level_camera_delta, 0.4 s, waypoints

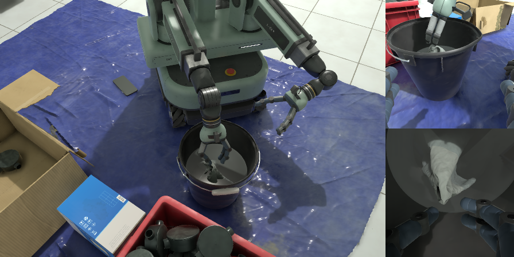R 80 908 573, 11 93 -36, 95 0 30, 27, tips 0 -23 145, 12 21 146, -12 22 146. L 284 851 727, -84 40 -37, -39 4 92, 126, tips 0 75 145, 12 -74 147, -12 -74 147. Camera 1136, 0 79 62, 100 0 0

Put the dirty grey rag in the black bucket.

R500476500500500500545t500477500i500524500m500524501 L500500500
